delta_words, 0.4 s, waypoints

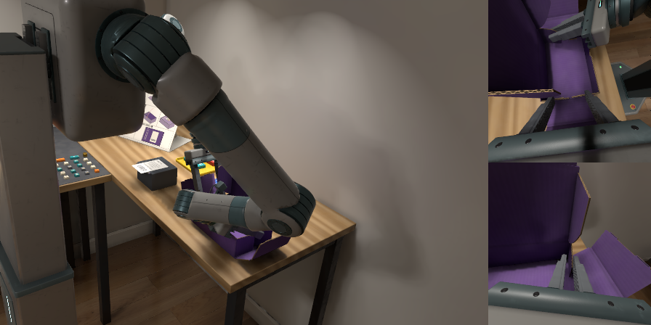R 112 715 1051, 81 49 31, 36 1 -93, 17. L -41 687 1202, 26 92 -31, -77 0 -63, 76. Base. Camera 766, 4 42 91, 100 -10 0

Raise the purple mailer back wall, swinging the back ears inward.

R left 27 up 49 near 21 tipnear 8 ccw 7 tipleft 16 L left 1 down 7 away 1 tipaway 1 open 1 B500500500
